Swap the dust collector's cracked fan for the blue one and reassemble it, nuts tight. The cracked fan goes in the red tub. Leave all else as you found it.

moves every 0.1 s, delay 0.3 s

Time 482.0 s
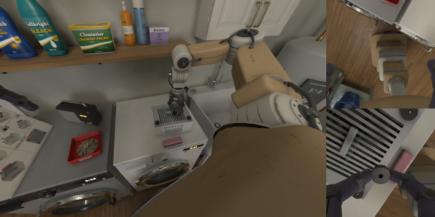C544 R516612360500600500571500430019t500482646i500518646e565525350 L416539280500600500571500571126t500575646i500426647e438477217 E455544

R465502526501447501500
R466505526501448501500
R471509521501452500500
R477512516502459501500
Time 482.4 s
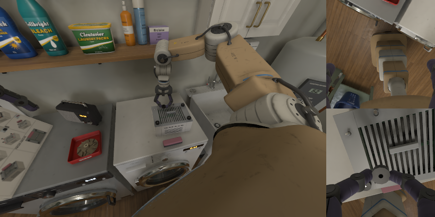C544 R500611372500600499600500502019t500482646i500518646e545522350 L416539280500600500571500571126t500575646i500426647e438477217 E455544

R488513508502476501500
R497513502
R501508498
hold
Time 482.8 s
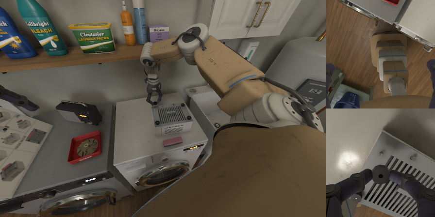C544 R487615382500600499575500566019t500482646i500518646e526524347 L416539280500600500571500571126t500575646i500426647e438477217 E455544

hold
hold
R501499498
hold
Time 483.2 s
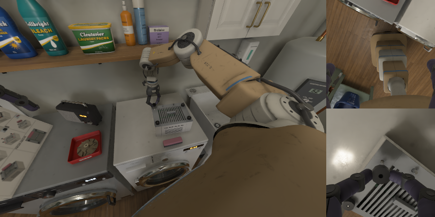C544 R486619383500600500570500571019t500482646i500518646e524527347 L416539280500600500571500571126t500575646i500426647e438477217 E455544

R502499498500499500500
hold
R501498497500500500500
hold
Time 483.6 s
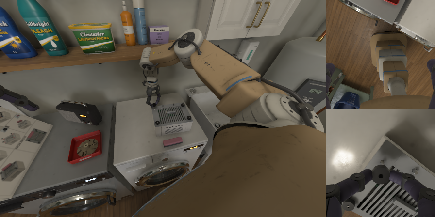C544 R486619383500600501570500571019t500482646i500518646e525527347 L416539280500600500571500571126t500575646i500426647e438477217 E455544

hold
R500507500
R500515502
R501512501
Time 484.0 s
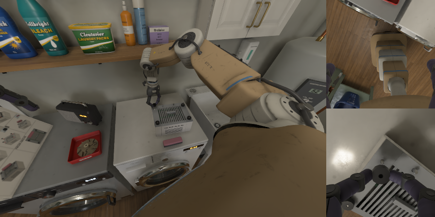C544 R487619383500600500570500572019t500482646i500518646e525527347 L416539280500600500571500571126t500575646i500426647e438477217 E455544

R501505499500500500500
R501502498
R501503497
R500504497
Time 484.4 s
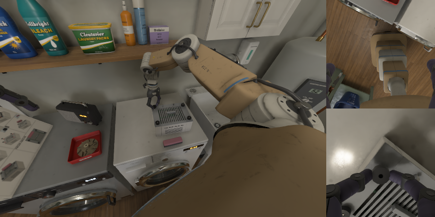C544 R487624384500600500570500572019t500482646i500518646e523530347 L416539280500600500571500571126t500575646i500426647e438477217 E455544

R500504497
hold
R501499498
hold
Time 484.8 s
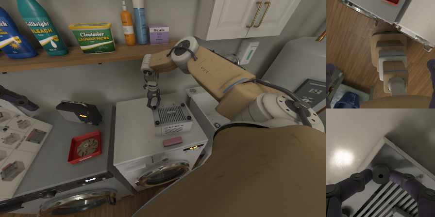C544 R487626384500600500570500571019t500482646i500518646e523532347 L416539280500600500571500571126t500575646i500426647e438477217 E455544

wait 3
R500498498
R500497498
hold
hold
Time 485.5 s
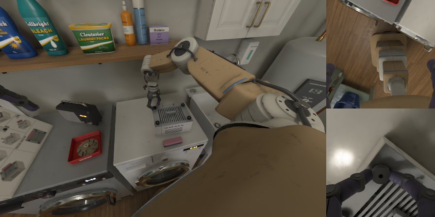C544 R487627384500600500570500572019t500482646i500518646e523532347 L416539280500600500571500571126t500575646i500426647e438477217 E455544

hold
R500502497
R501505497500504500500
R501503497500524500500e497515499
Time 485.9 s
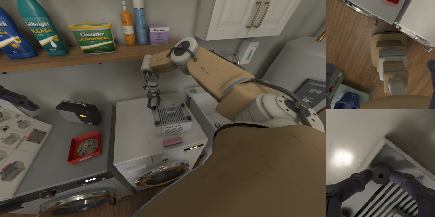C544 R487626384500600500570500572019t500482646i500518646e523532347 L416539280500600500571500571126t500575646i500426647e438477217 E455544

R500500497500547500500
R501499497500557500500
R501499497500559500500
R501499497500559500500
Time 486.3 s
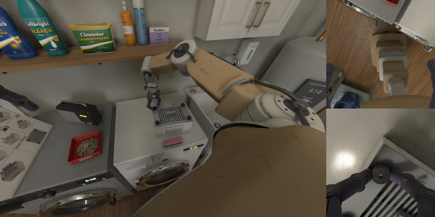C544 R487628384500600500580500561019t500482646i500518646e522535347 L416539280500600500571500571126t500575646i500426647e438477217 E455544

R501499497500560500500
R501499497500558500500e494506498
R501499497500559500500
R501499497500559500500e495502499
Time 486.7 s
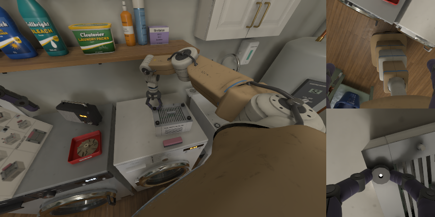C544 R486628384500600500598500478019t500482646i500518646e523540348 L416539280500600500571500571126t500575646i500426647e438477217 E455544

R501499497500559500500
R501499497500558500500e496502498
R501499497500560500500e496499498
R501499497500559500500
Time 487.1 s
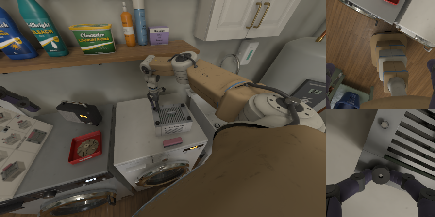C544 R486629384500600500545500411019t500482646i500518646e522541347 L416539280500600500571500571126t500575646i500426647e438477217 E455544

R501499497500558500500e495502498
R501499496499559500500
R501499496500560500500e495502499
R501499496500559500500e497499499
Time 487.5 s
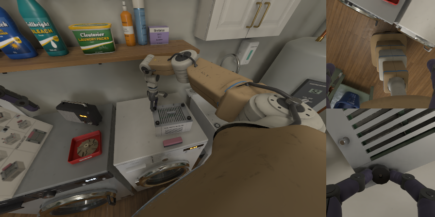C544 R486629385500600501460501408019t500482646i500518646e522541347 L416539280500600500571500571126t500575646i500426647e438477217 E455544

R501499497500559500500e496500498
R501499497500559500500
R501499497500558500500e496502498
R501499496500559501500
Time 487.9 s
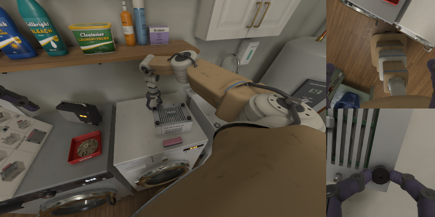C544 R486629384500600500404500473019t500482646i500518646e522541347 L416539280500600500571500571126t500575646i500426647e438477217 E455544

R501499497500560500500e496501498
R501499497500559500500
R500499497500554500500e495502497
R501499497500535500500
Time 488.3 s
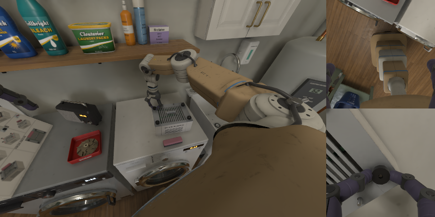C544 R487628384500600500418500557019t500482646i500518646e522541347 L416538280500600500571500571126t500575646i500426647e438477217 E455544

hold
hold
hold
Rt500507498i500491498
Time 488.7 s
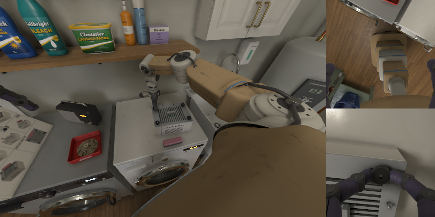C544 R487628384500600500477500597019t500482646i500518646e521541347 L416539280500600500571500571126t500575646i500426647e438477217 E455544

Rt500499500i500499500
R500499497500498500500t500498500i500502500
R500499497500494500500t500496500i500504500
R501499497501476500500t500495500i500505500
R501498497501456501500t500495500i500505500
R501497497500445500500
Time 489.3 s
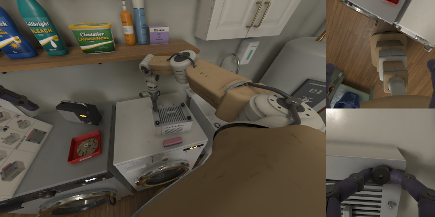C544 R486628384500600500476500597023t500480646i500520646e521541347 L416539280500600500571500571126t500575646i500426647e438477217 E455544

R501497497500443500500
R501498497500443500500
R502498498500442500500
R501498498500443500500e495499498
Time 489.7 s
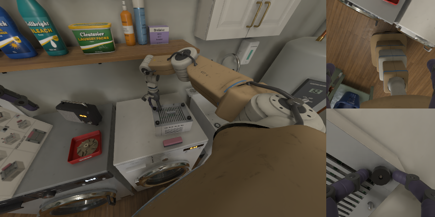C544 R486628384500600500423500563033t500475646i500525646e522539347 L416539280500600500571500571126t500575646i500426647e438477217 E455544

R500498498500442500500
R500499497500443500500e495503497
R501498497501443500500e498504500
R502498497501442500500
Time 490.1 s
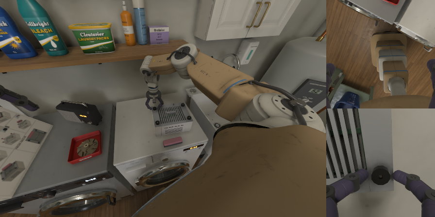C544 R487629384500600500401500483034t500475646i500525646e523537348 L416539280500600500571500571126t500575646i500426647e438477217 E455544

R501498498500442500500e495502497
R501498498500442500500e495507498
R501498497500443500500
R501498498501442500500e497502499
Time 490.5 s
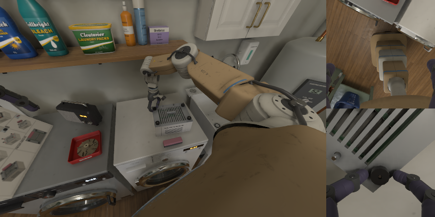C544 R487629384500600500449500414034t500475646i500525646e523537348 L416539280500600500571500571126t500575646i500426647e438477217 E455544

R500498498501442500500
R501499497500443500500e495502498
R500498497500443500500e495503497
R501498497501442500500e497504500
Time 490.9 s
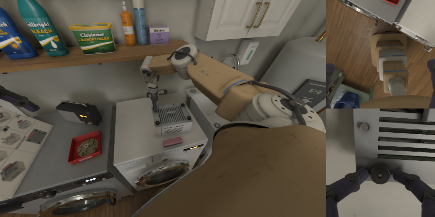C544 R487629384500600500532500405034t500475646i500525646e523537348 L416539280500600500571500571126t500575646i500426647e438477217 E455544

R501498498501441500500 Le500502504
R501498498500443500500e495502498
R500498497500443500500e495504498
R500498497500443500500
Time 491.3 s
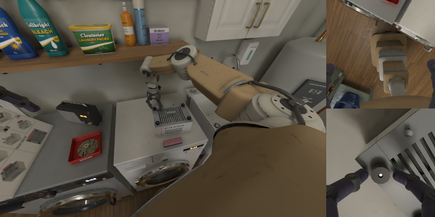C544 R486630384500600500593500462034t500475646i500525646e523538348 L416540280500600500571500571126t500575646i500426647e438477217 E455544

R502499498501447500500e498500500
R501498498500467500500
R501498498500488500500
hold
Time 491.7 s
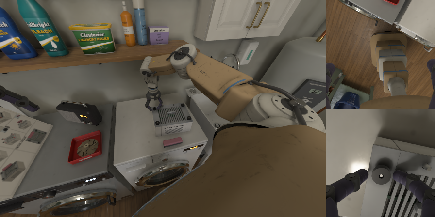C544 R486629384500600500590500544034t500475646i500525646e522537347 L416539280500600500571500571126t500575646i500426647e438477217 E455544

hold
Rt500504500i500495500
R502497498
Rt500504500
Rt500504500i500495500
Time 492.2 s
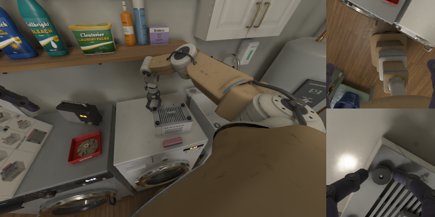C544 R486629384500600500579500561034t500475646i500525646e522537347 L416539280500600500571500571126t500575646i500426647e438477217 E455544

Rt500504500i500495500
R501499497500504500500t500499500i500499500
R501499497500524500500t500504499i500493498
R501499498500546500500t500509497i500486495
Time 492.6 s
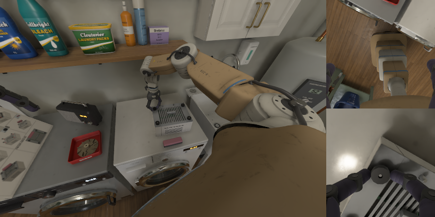C544 R487629384500600500579500561025t500479646i500521647e523537347 L416539280500600500571500571126t500575646i500426647e438477217 E455544

R500498498500556500500t500514495i500481492
R500498497500559500500i500483493
R501498497500560500500t500513495i500482493
R501498497500558500500e495505499
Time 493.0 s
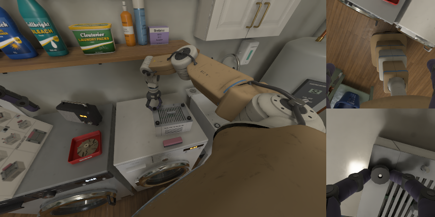C544 R487629385500600500595500530021t500480646i500518646e523538348 L416539280500600500571500571126t500575646i500426647e438477217 E455544

R501498497500559500500
R501498497500558500500e496501499
R501498497500559500500
R501498497500559499500e493500497
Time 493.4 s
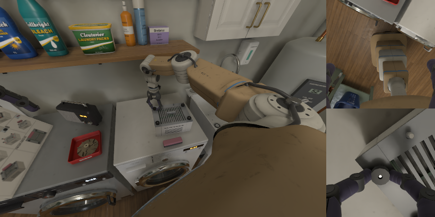C544 R487629384500600500584500446019t500481645i500517646e522541347 L416539280500600500571500571126t500575646i500426647e438477217 E455544

R501498497500559500500
R501498497500560500500e496500499
R501498497500558500500
R501498497500558500500e495501499
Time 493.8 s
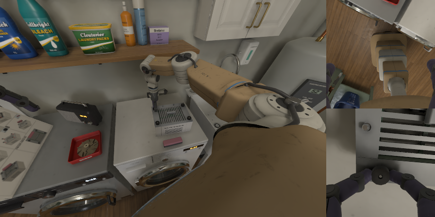C544 R487629384500600500514500401019t500482645i500518646e522541347 L416539280500600500571500571126t500575646i500426647e438477217 E455544

R501498497500558500500
R501498497500559500500e496500498
R501498497500559500500
R501498497500558500500e496501497
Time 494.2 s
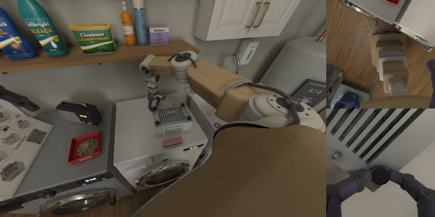C544 R487629384500600500432500427019t500482645i500518646e522541347 L416539280500600500571500571126t500575646i500426647e438477217 E455544

R502498497500558500500e497501498
R502498497500559500500e497500499
R501498497500560500500
R501498497500558500500e495501498
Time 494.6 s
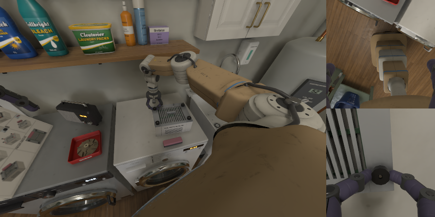C544 R486629384500600500400500505019t500481645i500518646e522542347 L416539280500600500571500571126t500575646i500426647e438477217 E455544

R501498497500558500500
R501498497500556500500
R501498497500534500500
R501498497500512500500
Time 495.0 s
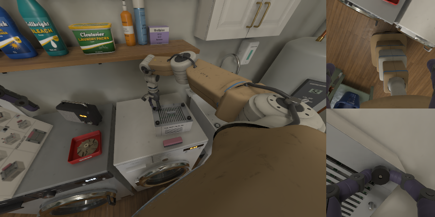C544 R487629384500600500440500580019t500481645i500518646e522541347 L416539280500600500571500571126t500575646i500426647e438477217 E455544

hold
hold
Rt500506498i500490497
R501498497501499500500t500499500i500499500
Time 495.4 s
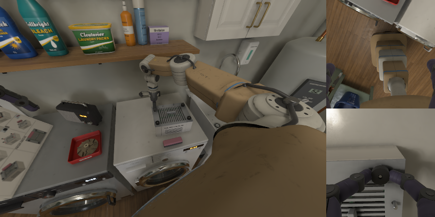C544 R487629385500600500489500599019t500481645i500517646e521543347 L416539280500600500571500571126t500575646i500426647e438477217 E455544

Rt500498500i500502500
R502498497500495500500t500496500i500504500
R501498497500476500500t500495500i500506500e498495499
R501498496500456500500t500495500i500506500
R502498496500446500500t500498500i500504500
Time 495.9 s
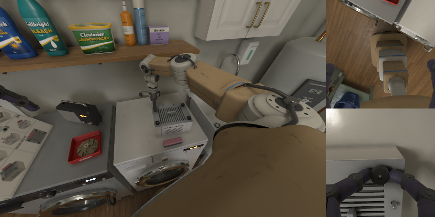C544 R486629385500600500487500599023t500479646i500519646e521543347 L416539280500600500571500571126t500575646i500426647e438477217 E455544

R501498497500443500500
R501498498500443500500
R500498498500442500500
R501498497500442500500
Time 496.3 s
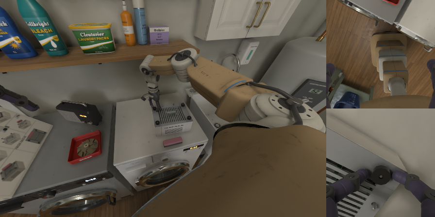C544 R487629384500600500429500571034t500474646i500525646e522540347 L416539280500600500571500571126t500575646i500426647e438477217 E455544

R501498497500442500500e496500499
R501498497500442500500
R501498498500443500500e496503498
R501498498500442500500e496505498
